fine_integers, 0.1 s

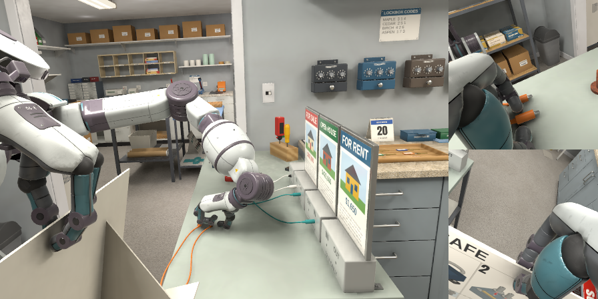R 490 -471 330, -13 1 -99, 98 -17 -13, 0, tips 21 44 152, 29 60 153, 4 62 153. L 633 132 5, -13 34 -93, 97 -16 -20, 12, tips 24 -35 134, 26 -81 135, 9 -55 93. Base. Camera 707 -830 517, -2 97 -25, 100 1 -5
49033,-47141,32990,-23322,-19574,1400,0,2061,4392,15203,2927,6044,15342,445,6225,15333,63336,13167,478,-21512,-17631,-1597,1197,2445,-3549,13368,2589,-8119,13520,878,-5454,9286,0,0,0

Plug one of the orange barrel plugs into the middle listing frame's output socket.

49026,-47151,33083,-23321,-19573,1409,0,2187,7289,14005,2855,4071,14342,622,5305,14829,63839,13057,465,-21677,-17877,-1950,1226,2449,-3542,13369,2604,-8168,13484,879,-5458,9237,7,-1,1
